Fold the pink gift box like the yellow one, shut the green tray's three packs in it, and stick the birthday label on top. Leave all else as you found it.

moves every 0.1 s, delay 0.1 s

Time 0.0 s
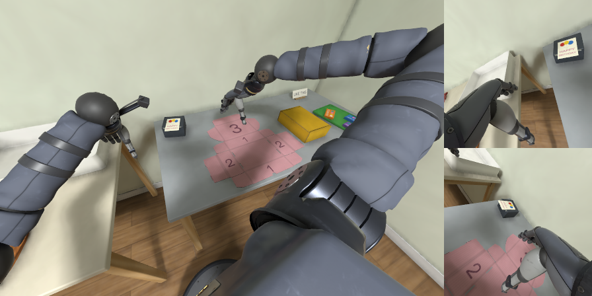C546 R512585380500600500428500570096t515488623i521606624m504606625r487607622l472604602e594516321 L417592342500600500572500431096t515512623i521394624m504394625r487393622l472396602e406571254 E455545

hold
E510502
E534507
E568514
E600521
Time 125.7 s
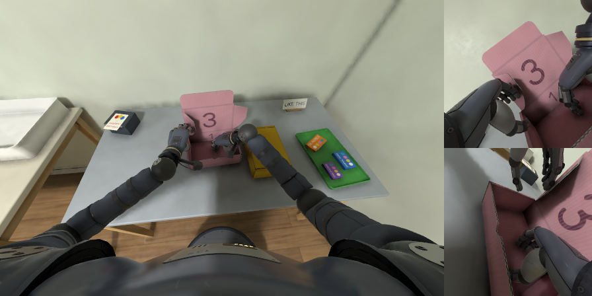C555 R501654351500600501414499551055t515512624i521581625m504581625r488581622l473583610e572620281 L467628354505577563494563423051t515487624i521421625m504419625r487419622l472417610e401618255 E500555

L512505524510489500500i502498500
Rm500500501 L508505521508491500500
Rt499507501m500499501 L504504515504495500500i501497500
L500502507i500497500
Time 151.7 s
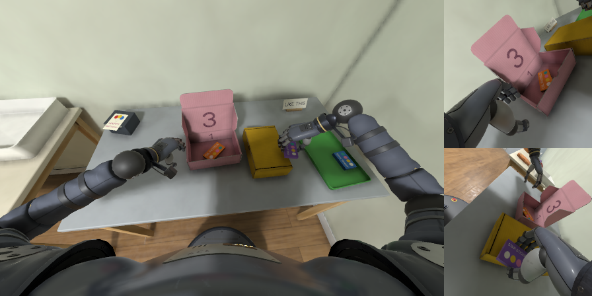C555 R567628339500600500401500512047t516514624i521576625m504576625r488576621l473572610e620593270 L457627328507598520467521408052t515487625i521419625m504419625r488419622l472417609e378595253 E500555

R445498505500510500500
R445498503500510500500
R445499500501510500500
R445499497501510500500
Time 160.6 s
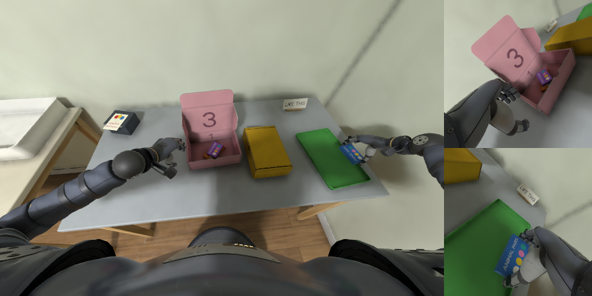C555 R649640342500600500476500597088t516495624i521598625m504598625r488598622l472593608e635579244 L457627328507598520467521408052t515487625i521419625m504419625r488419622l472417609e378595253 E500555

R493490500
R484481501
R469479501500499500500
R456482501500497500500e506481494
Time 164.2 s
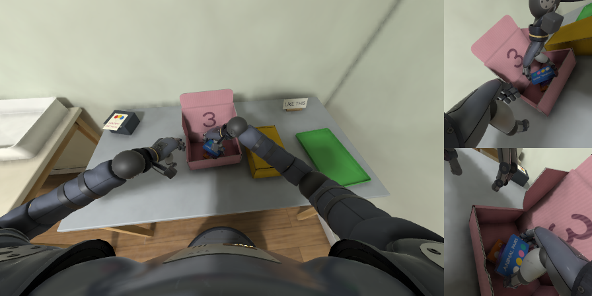C555 R491646352500600500421500561089t515495624i522598625m504598625r488598622l472593608e573611291 L457626328507598520467521408052t515487625i521419625m504419625r488419622l472417609e378595253 E500555

Rt500498500i500502500m500502500r500503500l500502499
Rt500497500i500503500m500504500r500503500l500503499
Rt500497499i500504500m500505500r500505500l500505498
R500498500t500496499i500505499m500506500r500506500l500510495
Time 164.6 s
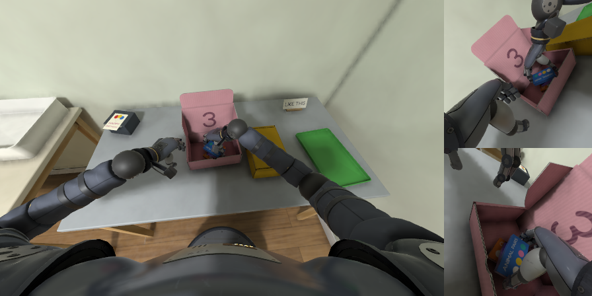C555 R492647352500600500421500561096t515491624i522601625m504601625r488601622l472594607e574612290 L457626328507598520467521408052t515487625i521419625m504419625r488419622l472417609e378595253 E500555

R501489499
R502478498i499502499r500503500l499506497
R508467496l499504498
R515461492t500505501i499497500m500496500r500496500l500496502
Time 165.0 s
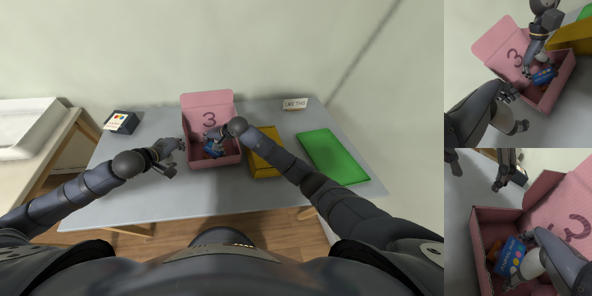C555 R492641351500600500421500561096t515488623i521603625m504606625r487607622l472603603e575610292 L457626328507598520467521408052t515487625i521419625m504419625r488419622l472417609e378595253 E500555

R525465486502502502500t500512501i500490500m500488500r500488500l500491505
R531474481503504504500t500512501m500488500
R531486481503505505500t500513500i500494499m500488500r500489500l500491504
R525494485502504504500t500512500i500492499m500488500r500489500l500488502
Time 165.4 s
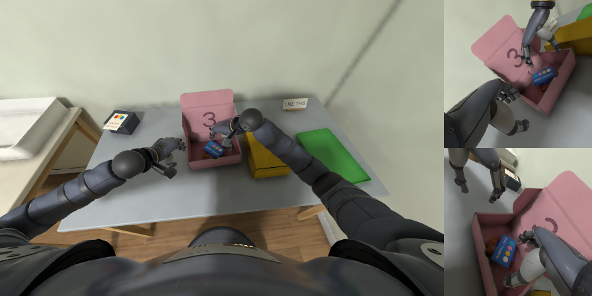C555 R503627345496600504424494564080t515499624i521592626m504595625r488596622l472594608e588609287 L457626328507598520467521408052t515487625i521419625m504419625r488419622l472417609e378595253 E500555

R513499492t500513500i500489500m500488500r500488500l500495501
Rt500506500i500489500m500495500r500490500l500495500
R500501500500500500500t500505500i500495500m500495500r500495500l500498500
Rt500502500i500500499m500499500r500497500
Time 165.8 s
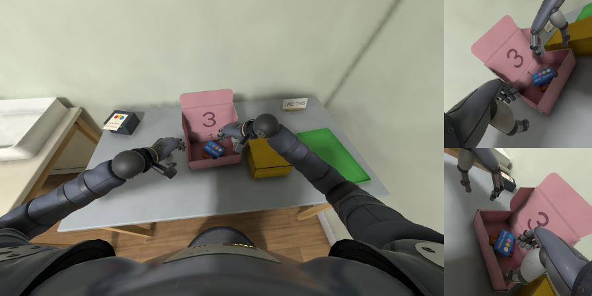C555 R508626343493600505425492566057t515511624i521581626m504584625r488583622l473585609e592610284 L457626328507598520467521408052t515487625i521419625m504419625r488419622l472417609e378595253 E500555

Rt500507500i500498500m500497500
R499498500t500505500i500495500m500494500r500495500l500495500
R493490499502502500500t500511500i500488500m500488500r500488500l500489500 L500501501501504499500
R487480498503505501500t500510500i500488500m500488500r500488500l500489500 L499503502503508497500
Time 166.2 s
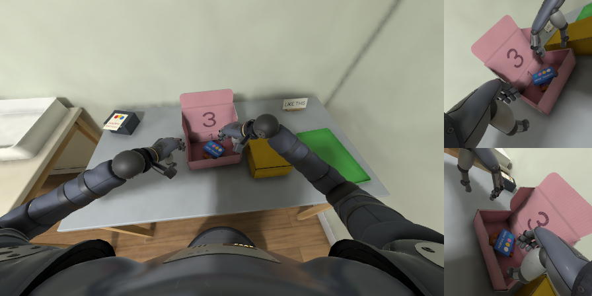C555 R508626343493600506426491566049t515516624i521579625m504580625r488580622l473582609e591610284 L457626328507598520467521408052t515487625i521419625m504419625r488419622l472417609e377595253 E500555

R480469498505508502500t500501500i500499500m500500499r500494500l500495500 L498506503504512495500
R476461498506509502500t500508498i500497499m500499499r500496500l500495500 L499507503505516494500
R475457500506510502500t500503500i500497500m500496500 L499508503505517494500
R475456504506511502500t500506499i500495499m500495500 L498508503506517494500
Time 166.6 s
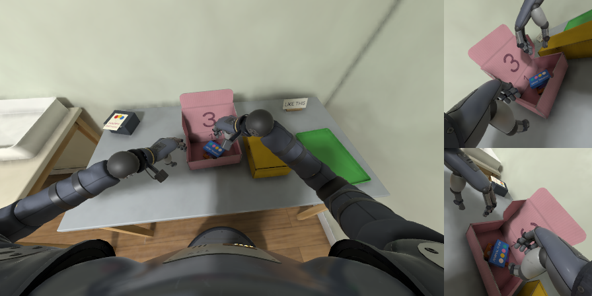C555 R499612342492599514434484574032t515525624i521571625m504573625r488569622l473571609e580609291 L457629329518596523451529418052t515487625i521419625m504419625r488419622l472417609e372586250 E500555

R477456508506511502500t501510498i500493499m500495499 L498508503506517493500
R480459511506510502500t500499500i500501500m501500500e477474528 L498507503505517493500
R487471511505507502500t500504499i500498500m500499500e491472524 L498504503504512495500
R494482510503504501500t499495502i500502501e499479516 L498502503503507497500
